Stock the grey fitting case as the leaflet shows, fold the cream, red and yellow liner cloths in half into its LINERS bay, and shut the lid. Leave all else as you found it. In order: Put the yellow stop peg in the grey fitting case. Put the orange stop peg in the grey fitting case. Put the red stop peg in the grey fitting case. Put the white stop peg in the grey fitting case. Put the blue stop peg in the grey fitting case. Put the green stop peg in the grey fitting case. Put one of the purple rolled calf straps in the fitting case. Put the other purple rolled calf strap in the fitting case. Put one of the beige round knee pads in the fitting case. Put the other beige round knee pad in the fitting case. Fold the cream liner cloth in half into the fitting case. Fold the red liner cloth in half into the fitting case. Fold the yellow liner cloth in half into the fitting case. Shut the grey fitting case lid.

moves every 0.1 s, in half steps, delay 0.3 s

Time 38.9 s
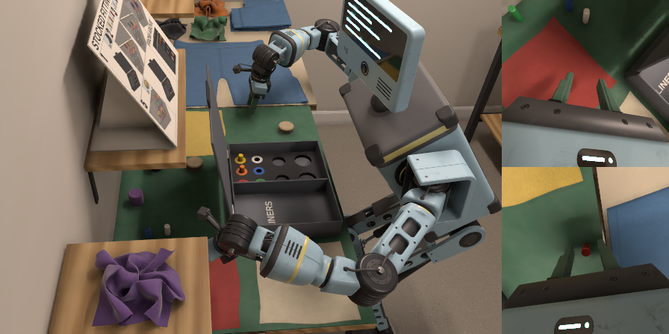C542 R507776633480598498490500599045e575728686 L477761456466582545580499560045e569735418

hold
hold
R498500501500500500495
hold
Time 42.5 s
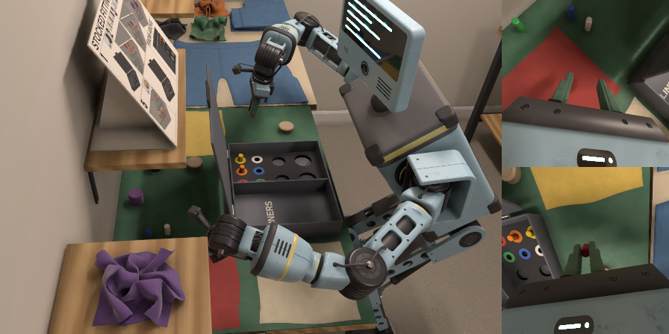C542 R507755595480598498490500599015e551713668 L473761457466582547581500559045e566735421

R495502397
R495502400e461484413
R494502406e469484416
R492504413e475490420
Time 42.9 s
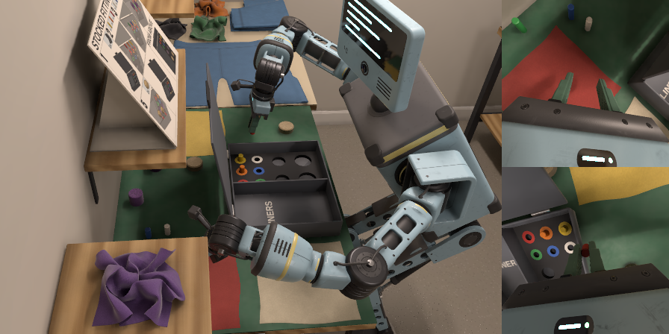C542 R507756573480598498490500599015e539709651 L473761457466582547581500559045e566734421

R490506420
R490508425
R487514428
R485522432
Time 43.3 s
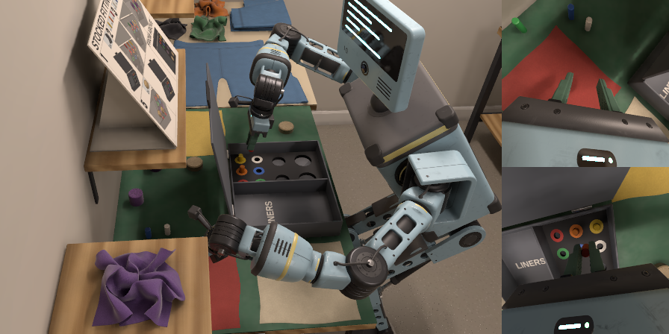C542 R505756552480598498490500599015e531706632 L473761457466582547581500559045e566734421

R485530450
R487534472
R491542489
R495546497
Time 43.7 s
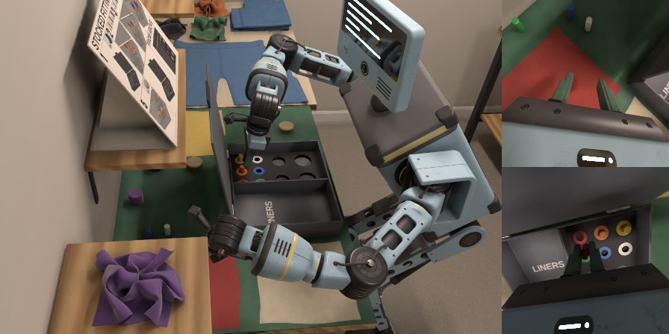C542 R503760537480598498490500599015e528708616 L473761457466582547581500559045e566734421

R497532500
hold
hold
hold
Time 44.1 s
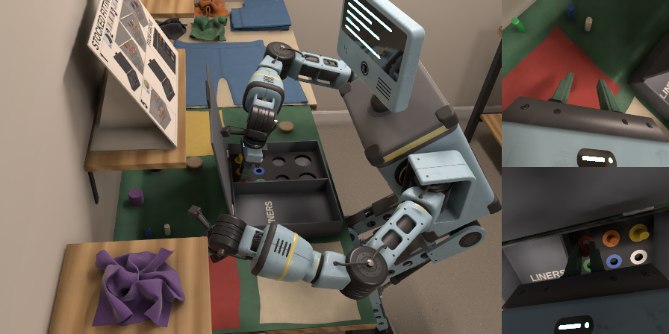C542 R501769535480598498490500599015e526713612 L473761457466582547581500559045e566734421

hold
R500502500
R500506500
R500510500
R499510498
R500512500
R500512500
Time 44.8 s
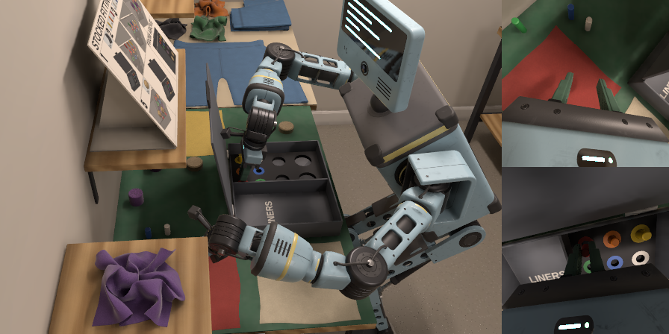C542 R501770534480598498490500599015e526714612 L473761457466582547581500559045e566734421

R500512500
R500512500
R500512500
R500508500
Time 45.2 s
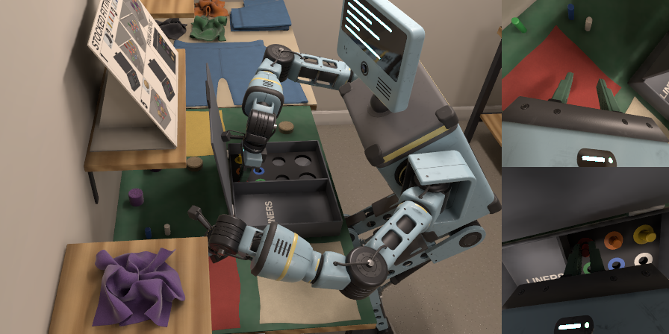C542 R501773534480598498490500599015e526715612 L473761457466582547581500559045e566734421

hold
hold
hold
R500500500500500500510
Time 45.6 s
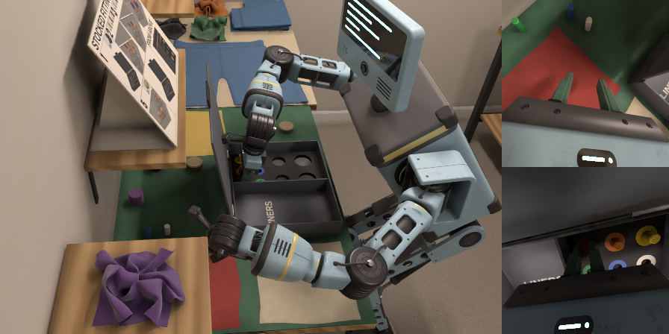C542 R500775534480598498490500599015e525716612 L473761457466582547581500559045e566734421

R500500500500500500507
hold
hold
hold
hold
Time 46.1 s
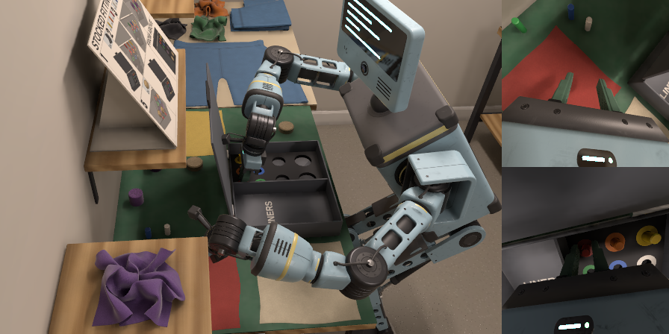C542 R500775534480598498490500599024e525716612 L473761457466582547581500559045e566734421

R502478499
R503454500e506470498
R505444506
R513448515
R520454530500500497500
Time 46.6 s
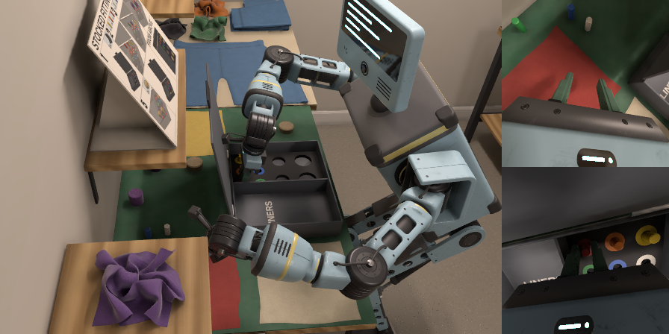C542 R501773534480598498490500599022e526716612 L473761457466582547581500559045e566734421

R524460545501502494500
R524468553501504494500
R519474560499504496500
R515478568501504494500
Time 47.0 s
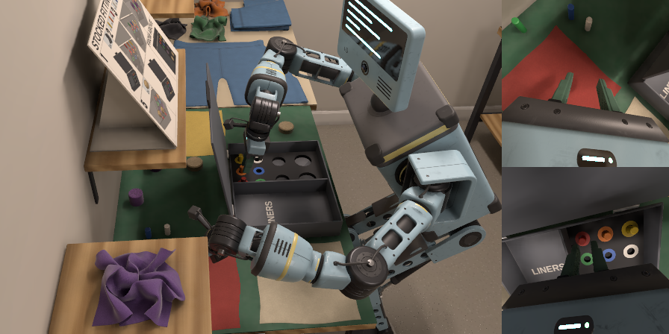C542 R503762538480598498490500599022e527709616 L473761457466582547581500559045e566734421

R516478575501506494500
R515478584501506494500e526494575
R513480591501506494500e531496578
R510484593501506494500e536498577
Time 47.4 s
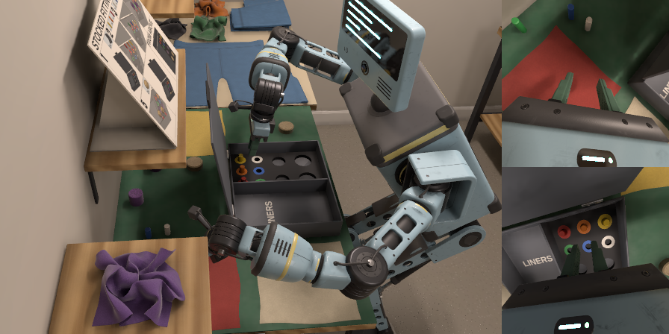C542 R508756551484599498493500600022e530707628 L473761457466582547581500559045e566734421

R507486596502504493500
R505488597502504493500
R504490596501506494500
R502494592
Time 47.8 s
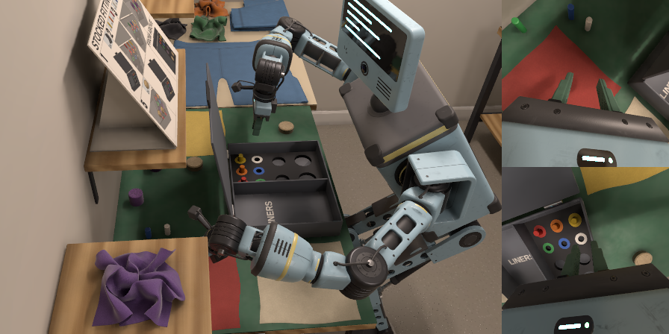C542 R510751570487599499497501600022e537706646 L473761457466582547581500559045e566734421

R498496588502504496500
R497496581502504496500e541508546
R496498576502504496500
R496498573500504497500
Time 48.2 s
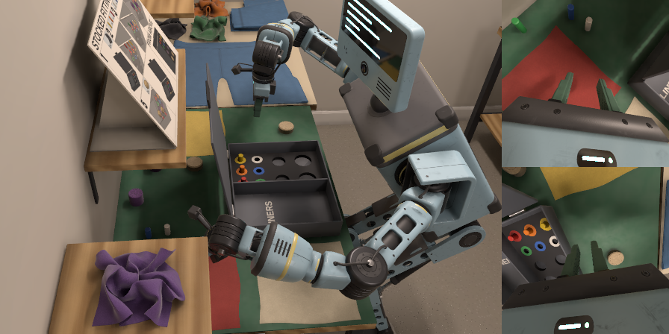C542 R511749591491600499500501600022e546710662 L473761457466582547581500559045e566734421

R497500565500504497500
R496500539
hold
R500500500
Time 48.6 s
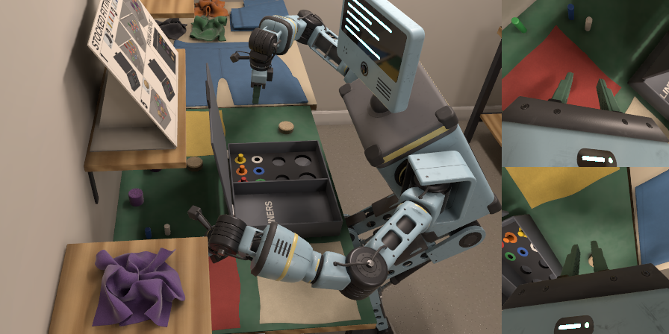C542 R510748609494600500503500600022e555713671 L473761457466582547581500559045e566734421

hold
R500500500
R499500498500498500500 L502500499 B500501499
R496500498 L503500497500498500500 B500502497
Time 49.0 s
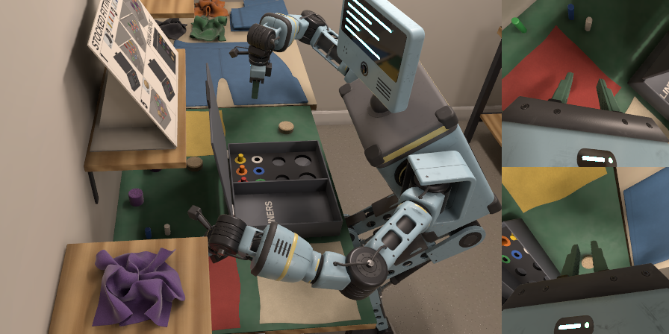C542 R510748614495600500504500600022e557714674 L473761457466582547581500559045e566734421

R492500496500498500500 L506500495 B500504494
R489500496500496500500 L509500492500498500500 B499506492
R489500496500496500500 L512500490500496500500 B499507490
R488498495500496500500 L513500487500494500500 B500508488
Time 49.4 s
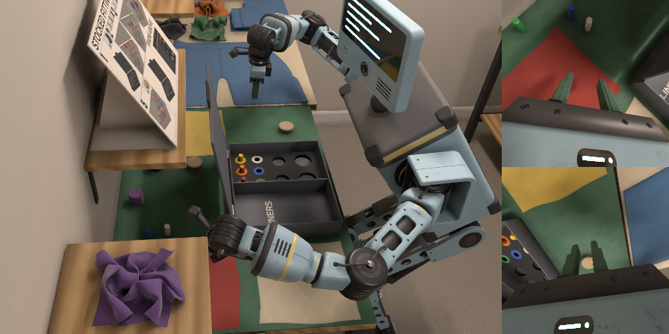C542 R509748614495600500504500600022e557714673 L473761457466582547581500559045e566734420

R485500494500494500500 L514500488500494500500 B500510486
R481502493500494500500 L517502486500494500500 B499511484
R480500491500494500500 L520500483500494500500 B499512483
R479498494500492500500 L521498482500492500500 B499514481
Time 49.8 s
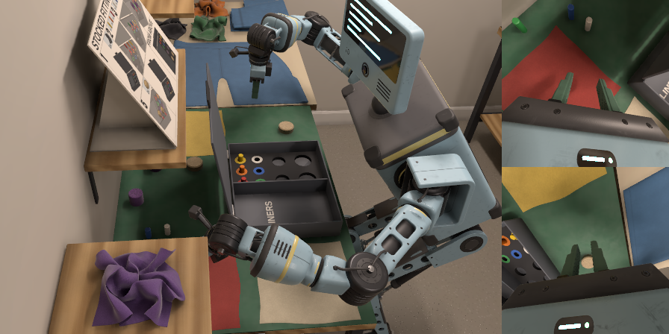C542 R509748614495600500504500600022e560714671 L473760457466582546581500559045e565734417

R476500494500490500500 L520500483500492500500 B499515480
R475500492500492500500e487492487 L522500479500492500500 B500515479
R475500489501492502500 L525500479500492500500 B500515478
R474500491501490502500 L524500482500490500500 B499516477
